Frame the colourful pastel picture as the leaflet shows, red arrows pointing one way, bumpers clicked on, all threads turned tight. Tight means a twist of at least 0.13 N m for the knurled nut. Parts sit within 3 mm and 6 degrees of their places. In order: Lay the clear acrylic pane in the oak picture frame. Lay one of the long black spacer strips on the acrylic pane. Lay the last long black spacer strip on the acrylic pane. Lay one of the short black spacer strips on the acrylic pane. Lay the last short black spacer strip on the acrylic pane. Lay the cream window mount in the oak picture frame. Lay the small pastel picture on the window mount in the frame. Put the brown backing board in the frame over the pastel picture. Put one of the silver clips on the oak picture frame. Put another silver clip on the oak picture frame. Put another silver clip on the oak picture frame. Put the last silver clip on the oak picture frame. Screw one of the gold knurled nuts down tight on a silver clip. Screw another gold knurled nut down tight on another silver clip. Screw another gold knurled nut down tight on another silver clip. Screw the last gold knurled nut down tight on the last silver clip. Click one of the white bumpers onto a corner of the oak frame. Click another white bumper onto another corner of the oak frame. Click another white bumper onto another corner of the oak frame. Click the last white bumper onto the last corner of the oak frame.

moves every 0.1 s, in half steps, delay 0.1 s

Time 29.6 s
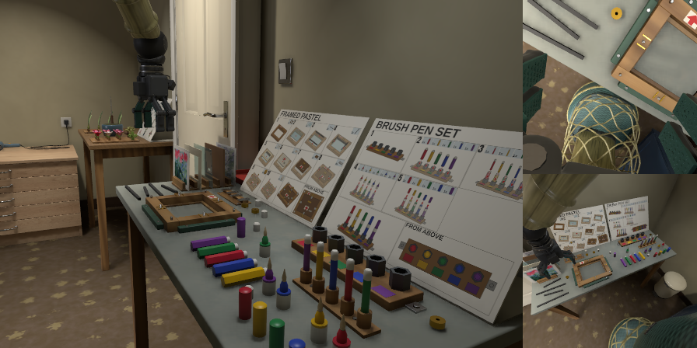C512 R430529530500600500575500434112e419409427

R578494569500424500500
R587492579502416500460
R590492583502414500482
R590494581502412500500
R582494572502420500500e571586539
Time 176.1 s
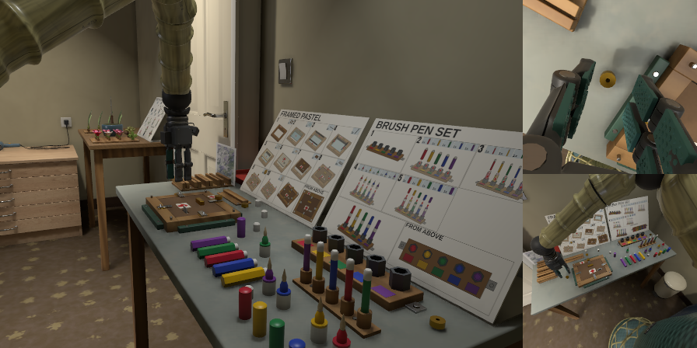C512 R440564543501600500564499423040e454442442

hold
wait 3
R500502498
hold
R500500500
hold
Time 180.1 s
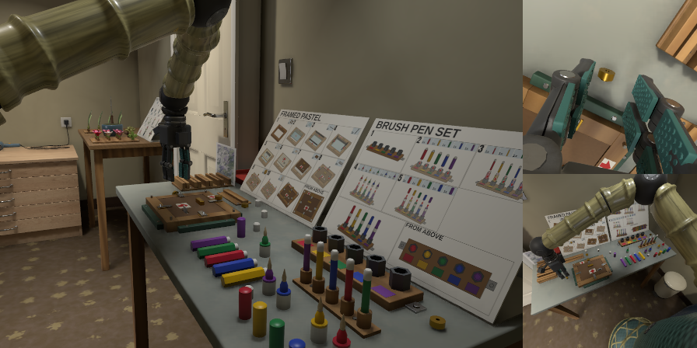C512 R438564543501600500570499571040e473461437

hold
hold
hold
hold
R491506509500506500467
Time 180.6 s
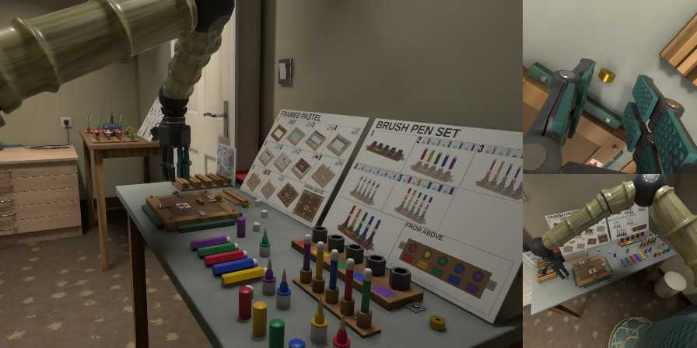C512 R438565543501600500566499575040e474462437

R479516520500514500500
R468528527500520500500
R468536529500522500500
R480538517500514500500
R496532503e502520510
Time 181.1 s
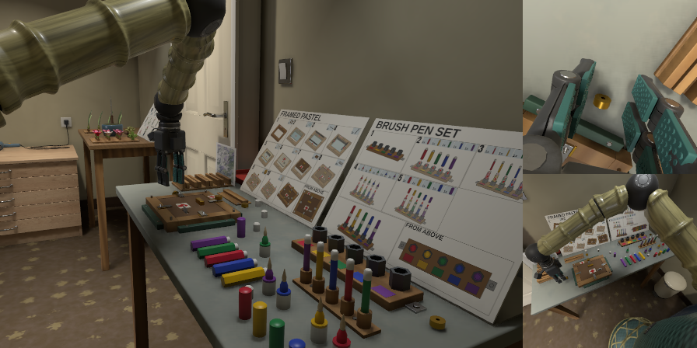C512 R432571549500600500576500565024e467465446

R505518495
R507504493
R505498493
R503498493
R505498493
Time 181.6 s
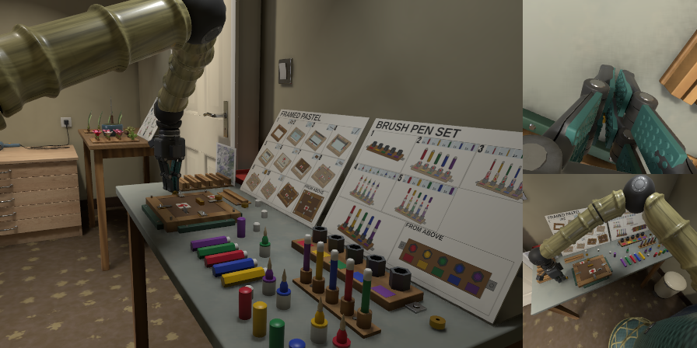C512 R433575547500600500577500564004e469466445

R505498495
R503498495
R503498495
R505498495
R505496495
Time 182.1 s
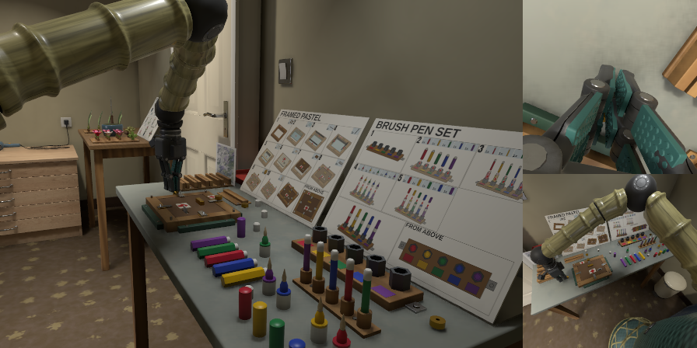C512 R434574546500600500577500564004e470465443

R501482496
R501464496500498500500
R508450489500490500500e512482476
R517450479500480500536
R522474474500476500500
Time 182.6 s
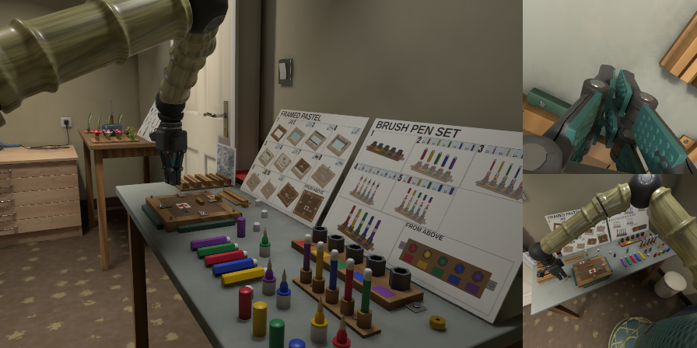C512 R436566544500600500573499568004e472461438

R517498477500478500500
R510506488498486500500
hold
R500500500500500500500
R500500498
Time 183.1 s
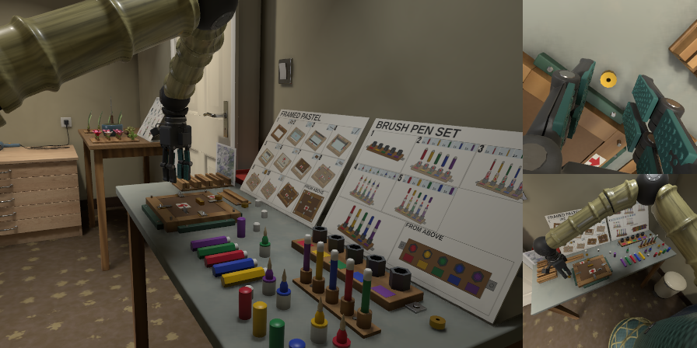C512 R439565540500600500563500577040e475461435

hold
hold
R498498502
hold
hold
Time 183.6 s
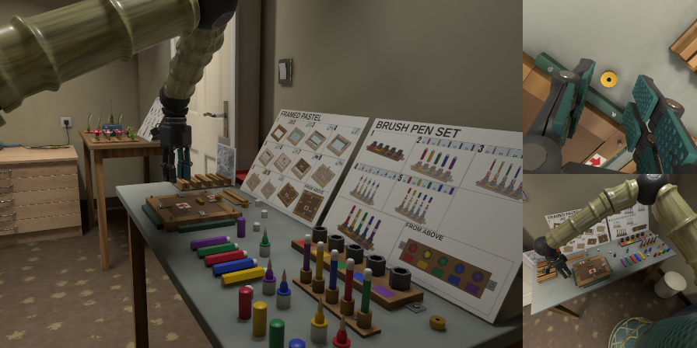C512 R439565540500600500564500577040e475461435

R496514503500500500489
R491528506
R489544508e499526518
R491552507e499530520
R495546505e499526518
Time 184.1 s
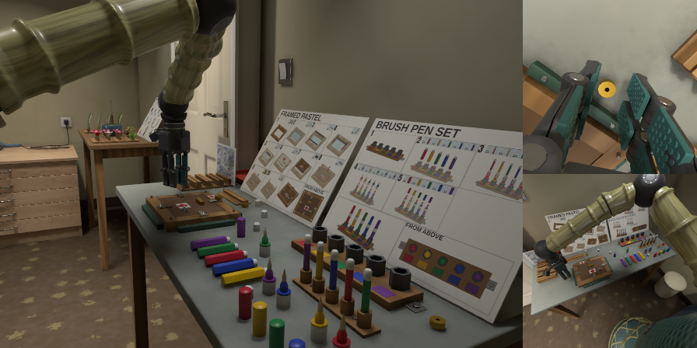C512 R437572541500600500563500577029e474466438

R498532502e502518510
R498516500
hold
R500500500
R500500498500502500471
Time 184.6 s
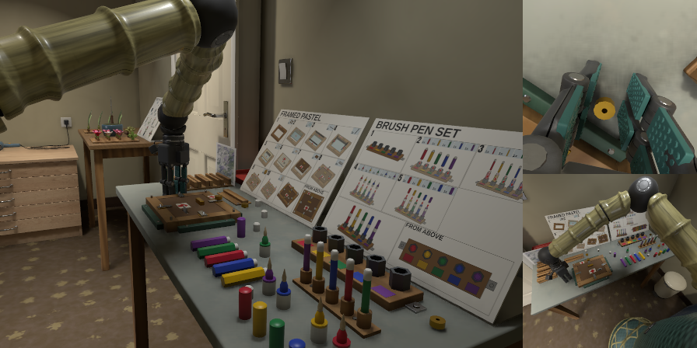C512 R437578541500600500563500577029e475468440

hold
hold
hold
hold
hold
R500482500
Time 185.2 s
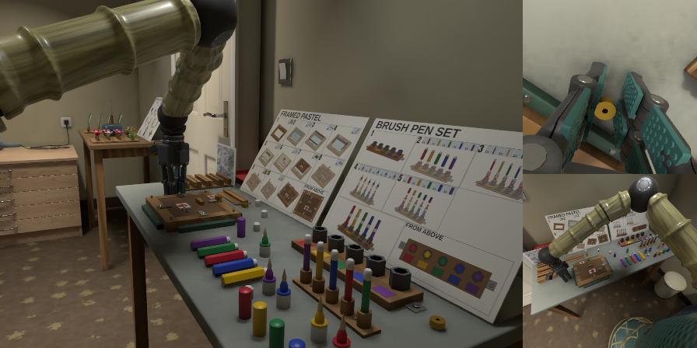C512 R437578541500600500564500577019e475468440

R500464500500498500500
R501444494500488500500
R504434485500472500500e511476470
R507452479500440500500e525500468
R508482476500410500500e534522470
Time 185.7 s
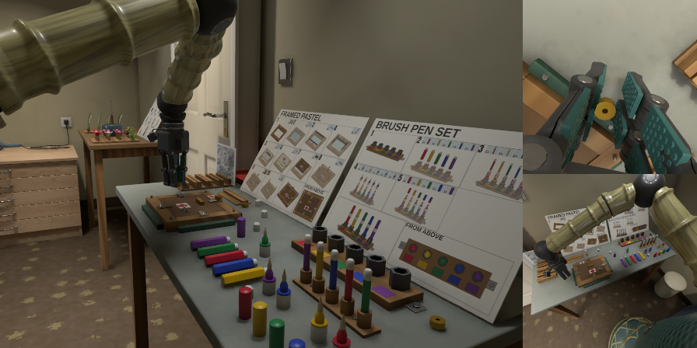C512 R438565539500600501550499587019e477463433

R512498472498398500500e536530472
R511500468498396500500e538532470
R509500466500394500500e537532468
R511502466500394500500e533528466
R511500468500396500500e531528467
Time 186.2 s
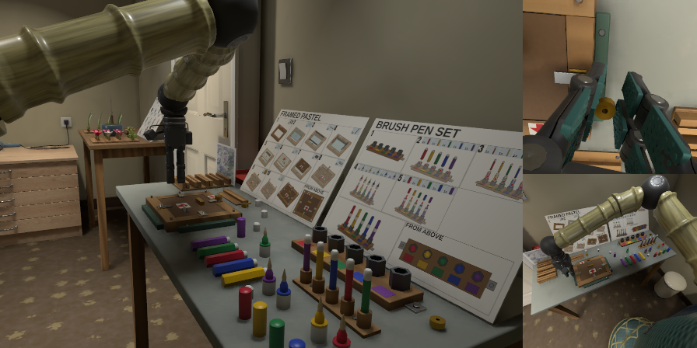C512 R440564531500600501455500589019e487471424

R511500468500396500500e530530469
R511500468500398500500e526524470
R509502470498406500500e522524474
R507500479498432500500e515518481
R504500487500456500500e508508489
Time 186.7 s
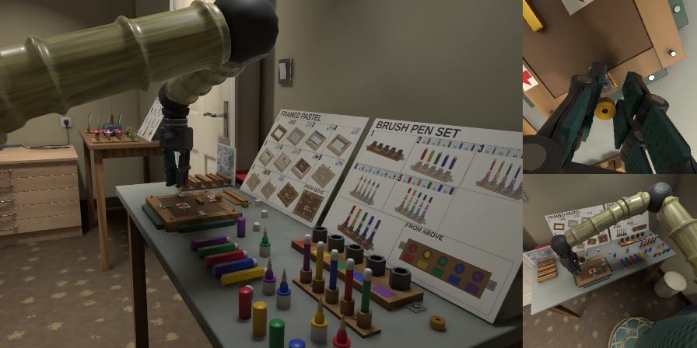C512 R443565522500600500402500518019e494478416

R501500494500478500500e505508495
hold
hold
hold
R502506500500488500500
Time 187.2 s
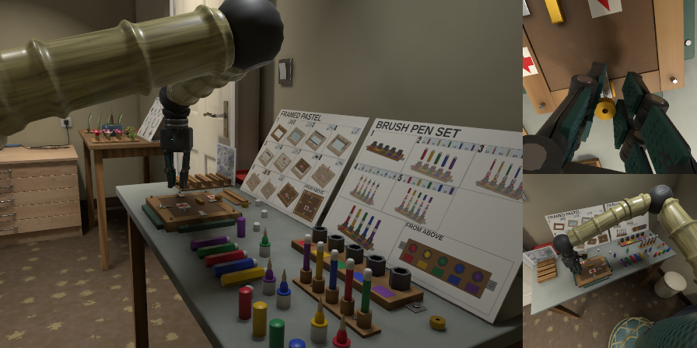C512 R444565521500600500400500503019e495479416

R504514499500476500500
R504520501500472500500
R504518501500474500500
R502512500500484500500
R500508500
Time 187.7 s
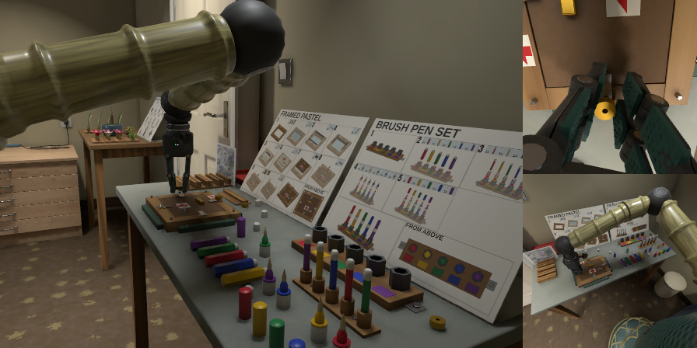C512 R445569521500600500402500483019e495482416

R500508500
R500506500
hold
R500502500
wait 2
R500502500500500500510
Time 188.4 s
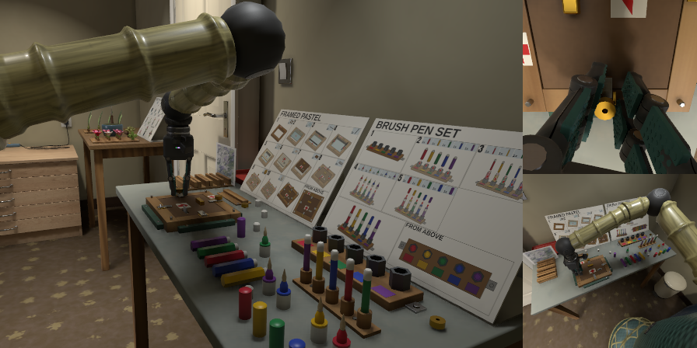C512 R445570521500600500402500482019e495482416

R500502500500500500509
hold
hold
R499500504e500504502
R496500513e498508511
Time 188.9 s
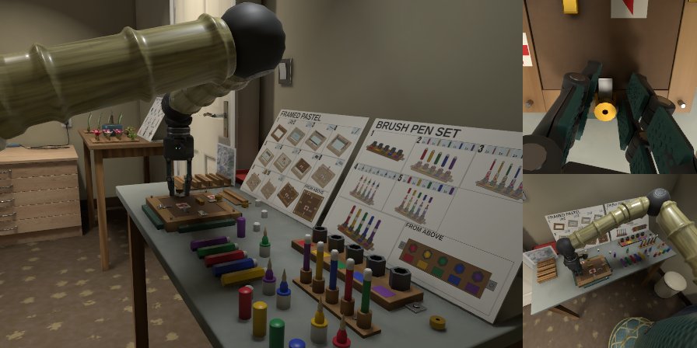C512 R445570521500600500402500482028e495483416

R497500517e494506515
R497498517e492502515
R496498513
hold
R500500502500500500472
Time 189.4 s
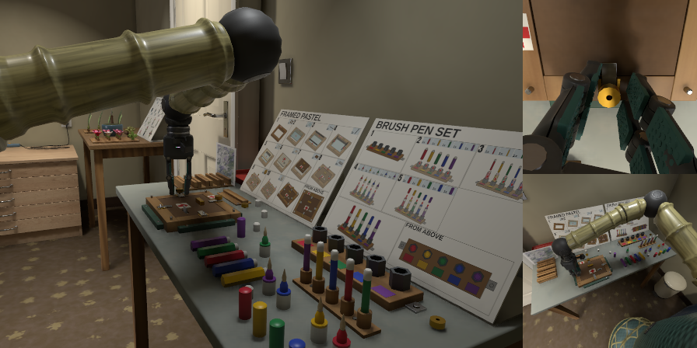C512 R444570525499600500402499482028e494484419

hold
hold
hold
R500500500502522500500
R500500500500564498500e496482499
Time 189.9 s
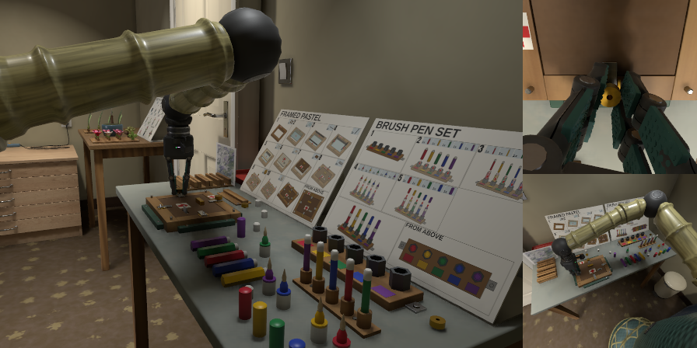C512 R444570525499600500401499488016e494483419

R500500500500592498500e492480503
R500500500500598500500
R500500500500600500500e488472504
R500500500500600500500e488474504
R500500500500600500500e488474504
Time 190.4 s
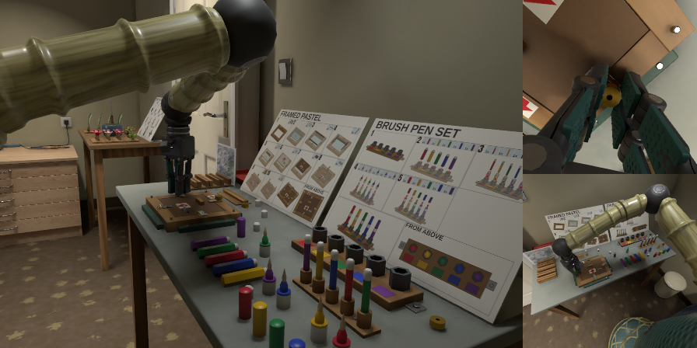C512 R444570525500600501431499572016e491477420

R500500500500602498500
R500498500500602500500e485470506
R500498500500604500500
R500498500500604500500e481466507
R500498500498604500500
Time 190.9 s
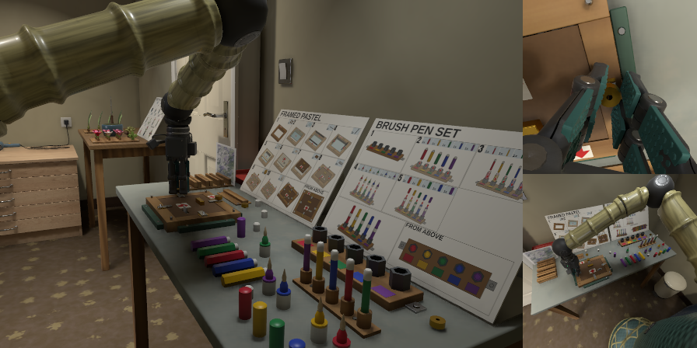C512 R444570525500600501522499598016e487468422

R500498500498604500500e477462508
R500498500500604500500e477464508
R500498500500606498500e475462508
R500498498498604498500
R500498498500606500500e465456512
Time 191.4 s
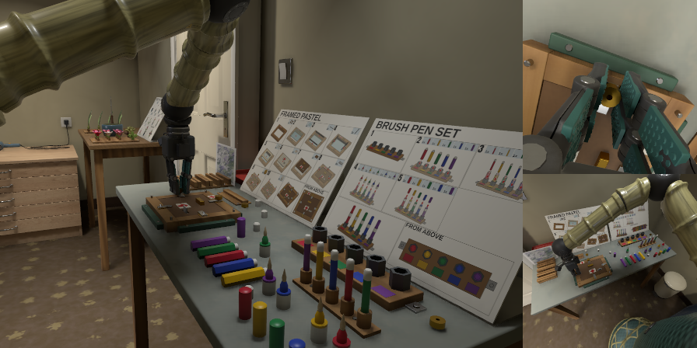C512 R444570525500600500594500534016e480457424

R500498498500608500500
R500498500500608500500e458454515
R500498500498610498500
R500498500498612500500e450452518
R498498500500612500500e448454518
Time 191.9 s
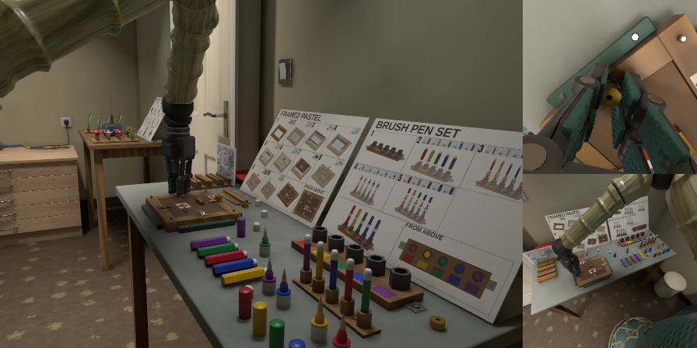C512 R444570525500600500576500435016e468445428

R500498500500614498500
R498498500498616498500e433454525
R498498500498614500500
R500498500500614500510e425458526
R500498500500584498508
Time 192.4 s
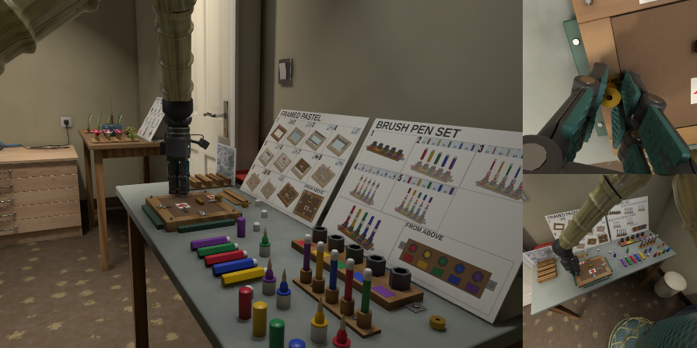C512 R444570525500600501476501403016e450432435

R500498500498536498500
R502498500
R502500500500500500500
R500500500500470500500
R498498500500422500500e557528479
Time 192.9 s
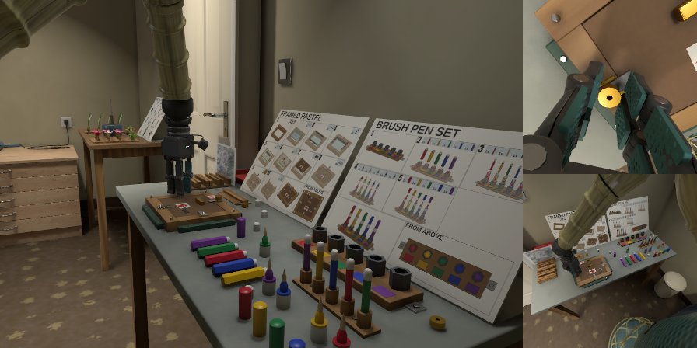C512 R444570525500600500469500405024e448431436

R500500500500394500500
R502502500500388500500e573544474
R498500500500386500500
R500500500500386500500e565548476
R500500500500386502500
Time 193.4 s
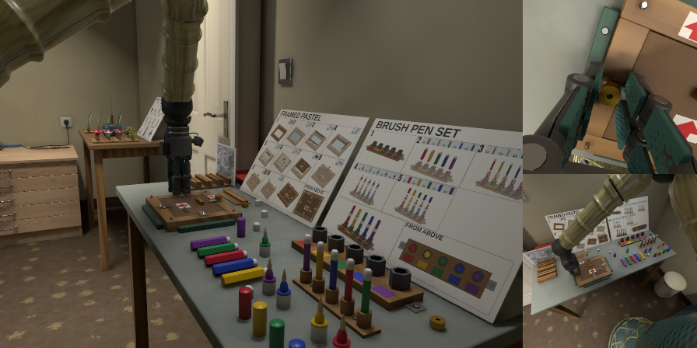C512 R444570525501600500568500427024e467443429

R500502500500388502500e554550481
R500500500500390500500e548550484
R498500500500390498500
R500500500500392500500e537546488
R498500500500394500500
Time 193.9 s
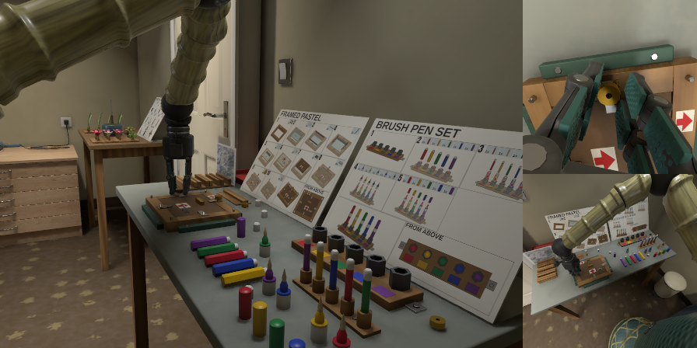C512 R444570525500600500597500525024e479456425

R500500500500394500500e533544489
R498500500500394500500
R500502500500398500500e525540492
R500502500500398500500
R500500500500396500500e521538493
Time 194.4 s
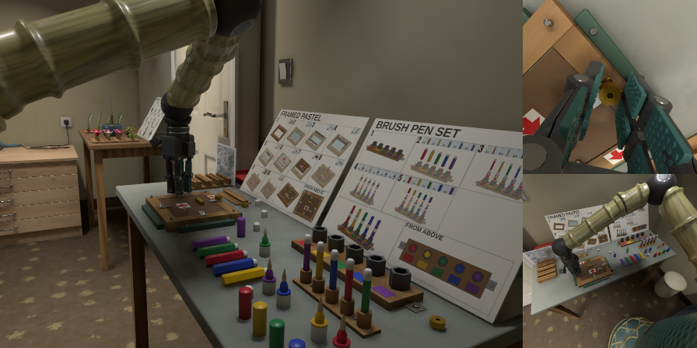C512 R444570525500600500531500595024e487467422

R500498500500396500500
R498502498500398500500e517532493
R498500500500398500500e515532496
R500500500500396500500e515534496
R500500500500396500500
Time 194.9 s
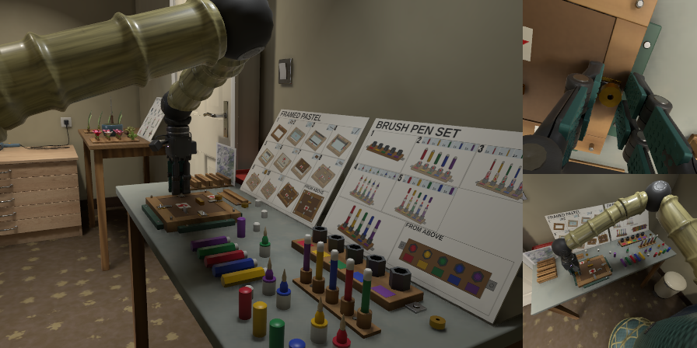C512 R444570525500600500437500578024e491476420

R500500500500398500500e512528496
R498500500500398500500
R500502500500396500500e510528498
R500500500500410500500
R500500500500450500500
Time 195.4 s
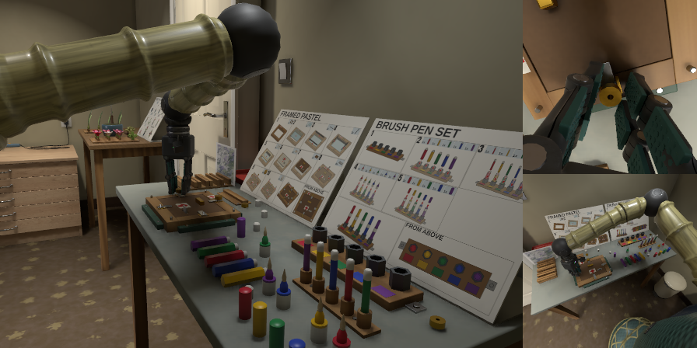C512 R444571525500600500400500494024e494483420

hold
R498498500500498500500
hold
R500500500
R500500500500502500476
hold
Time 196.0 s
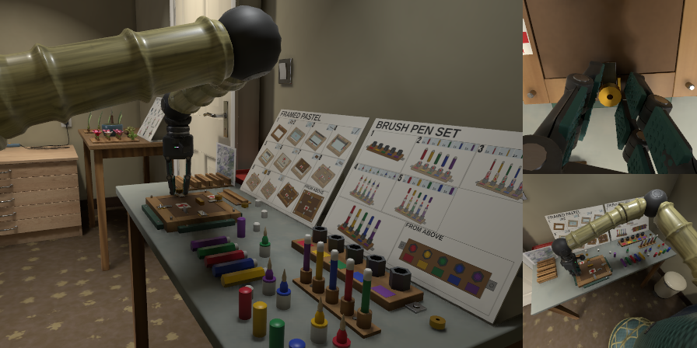C512 R444570525500600500401500488024e494483419

R500500500500500500500
hold
hold
hold
hold
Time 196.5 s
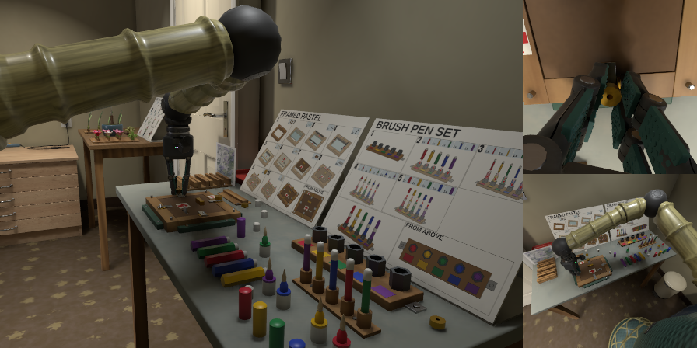C512 R444570525500600500401500488016e494483420

hold
R500500500500512500500e500502500
R500500500500550500500e498494500
R500500500500586500500e494484501
R500500500500600500500
R500500500500600500500e490476504
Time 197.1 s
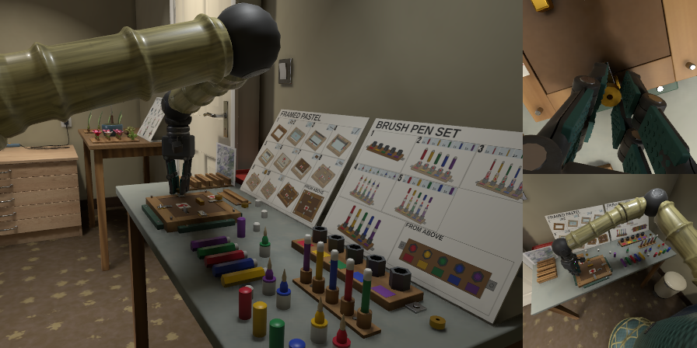C512 R444570525500600500406500533016e493480420

R500500500500600500500
R500500500500600500500e488472504
R500500500500600500500e487474506
R500500500500602500500e486472504
R500500500500604500500
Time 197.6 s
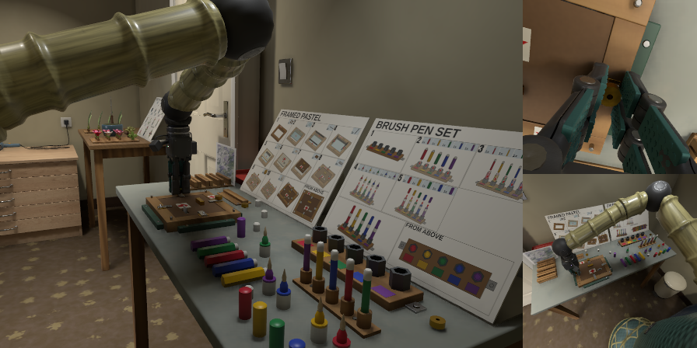C512 R444570525500600501473499596016e489472421

R500500500500604500500e481466507
R500500500498604500500e481468507
R500500500498606500500e479464507
R500500500500606498500e477464510
R500500498500604498500
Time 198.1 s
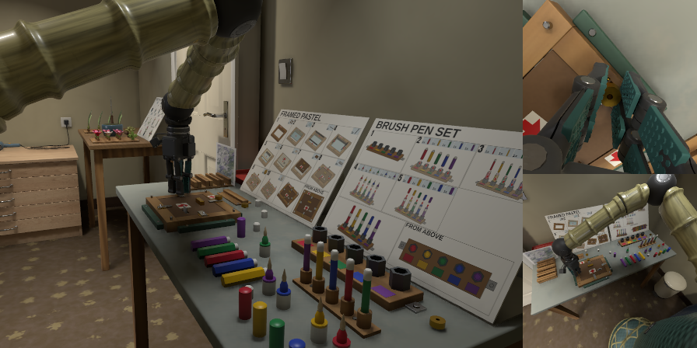C512 R444570525500600501567500574016e484463423

R500500498500604500500e469458511
R500500498498608500500
R500500498498610500500e464456514
R500498500500608500500
R500498500500608500500e456454515
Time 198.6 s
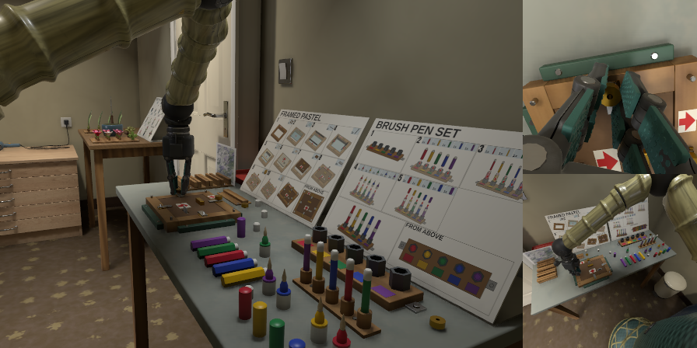C512 R444570525500600501598500481016e474450426

R500498500498610498500e452456518
R500498500498612498500
R498500500500614500500e439450522
R498500500500614498500e437452522
R500500500498614498500
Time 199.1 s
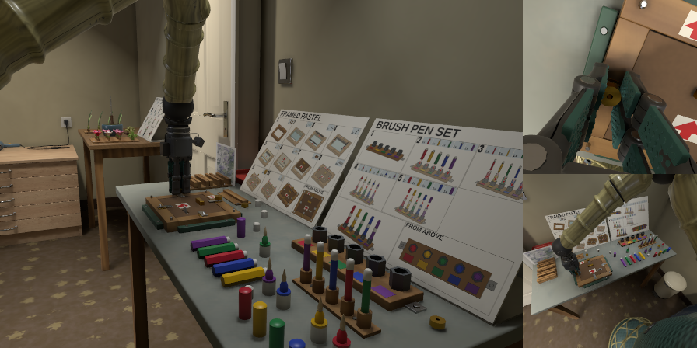C512 R444570525500600500529501404016e460438432

R500500500498616500500e423456526
R500498500500596498510e435466522
R500498500500550498508
R500498500500514498500
hold
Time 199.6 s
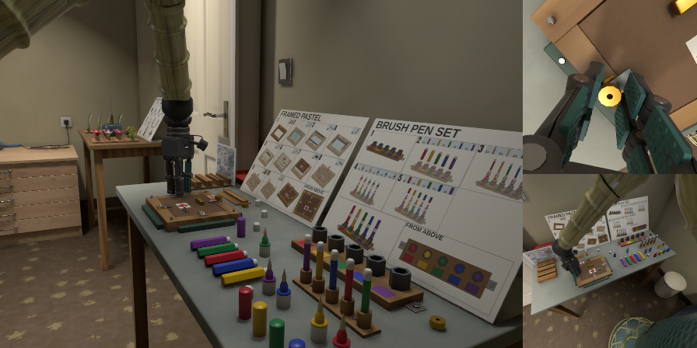C512 R444570525500600501453500412024e447431436

R500500500500482500500
R498500500500436500500
R500500500500400500500e567536477
R502500500500388500500
R502500500500388500500e569548477
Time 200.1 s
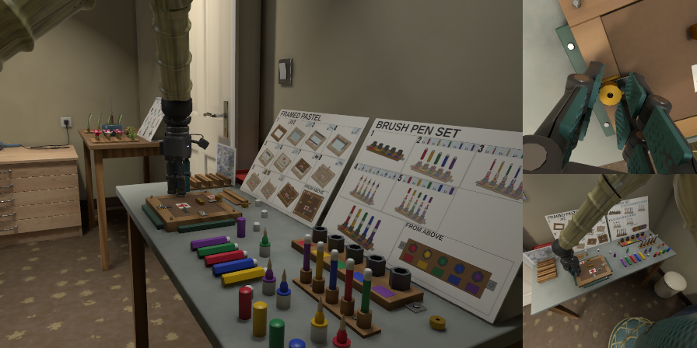C512 R444570525500600500505500400024e459437432

R498500500500386500500e567550477
R500500500500388500500e560550480
R500502500500388500500e554550481
R500502498500388500500e550550482
R500500498500390500500
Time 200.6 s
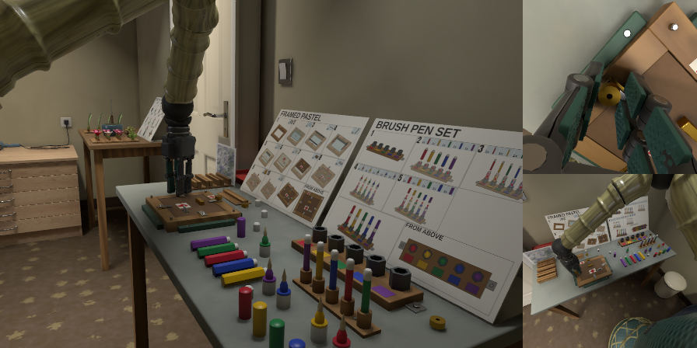C512 R444570525500600500591500458024e475451426

R500500500500392500500e539546488
R498500502500392500500
R500500500500392500500e533544489
R498500500500394500500
R500502500500398500500e525540492
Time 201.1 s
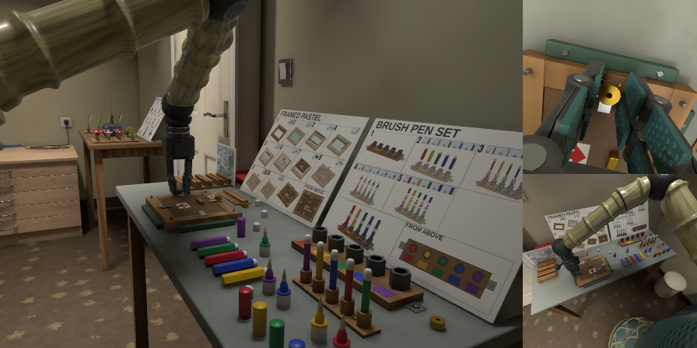C512 R444570525500600500582500558024e484462423

R498500500500398500500
R498500500500398500500e521538493
R500500500500398500500
R500502500500396500500e519536493
R498500500500396500500
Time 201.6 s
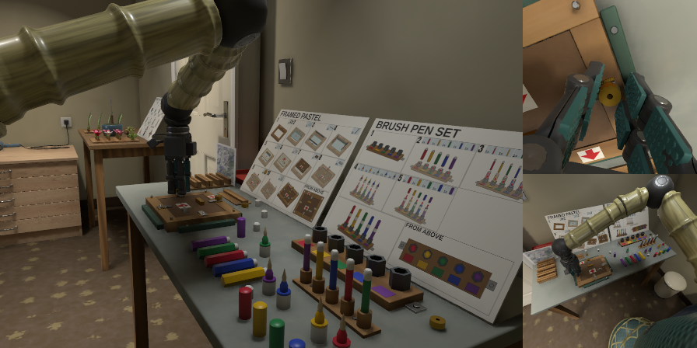C512 R444570525500600500496500600024e489473421

R500500500500398500500e515530494
R500498500500398500500
R500502500500398500500e514532496
R498500500500398500500
R500500500500398500500e512530496
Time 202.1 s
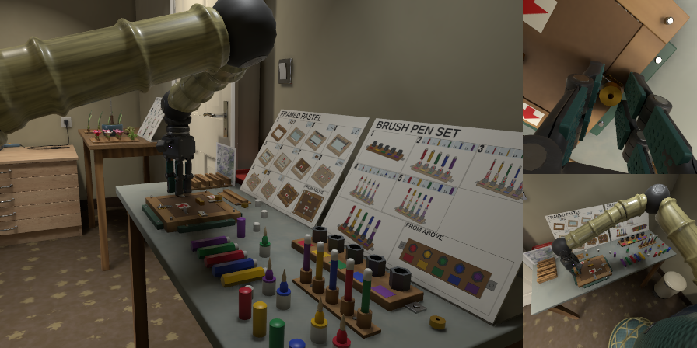C512 R444571525500600500415500552024e493480420

R500498500500402500476
R500502500500436500500
R500500500500478500500
R500500500500496500500
R500500500500504500500
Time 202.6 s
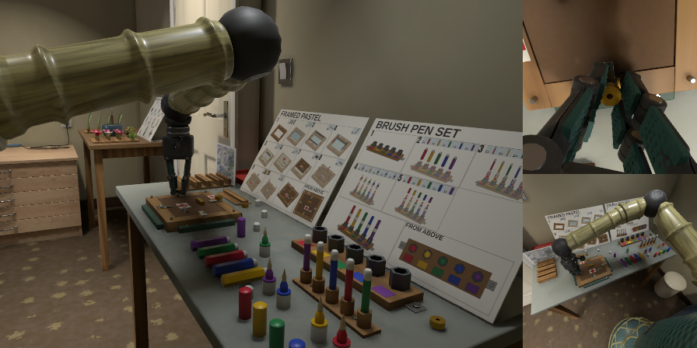C512 R444570525500600500400500496016e494483419

R500500500500540500500e498496500
R500500500500580500500
R500500500500596500500e492478503
R498500500500600500500
R498500500500600500500e490476504
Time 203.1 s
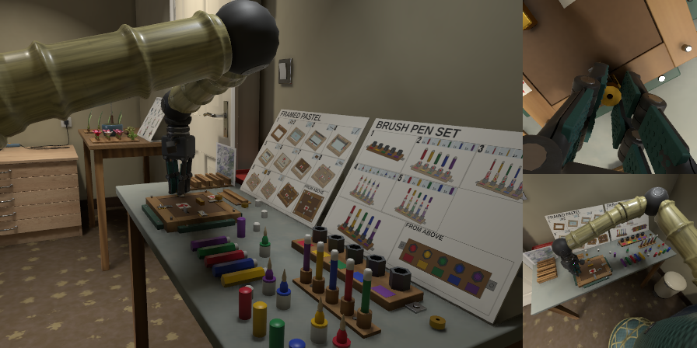C512 R444570525500600500415500553016e492478420

R498500500500600500500
R498500500500600500500e488474504
R498500500500600500500
R500500500500602500500e485470504
R500500500500602500500e485472504
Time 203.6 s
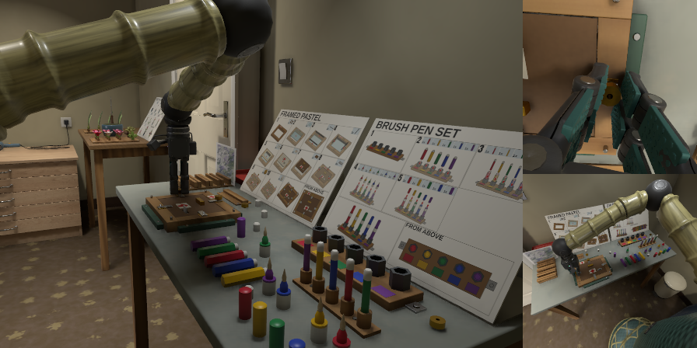C512 R444570525500600500495500600016e489471421

R500500500500602500500
R500500500500604500500e479464507
R500500500500604500500e479468509
R500500500498604500500e475464510
R500500500498604500500e473462510
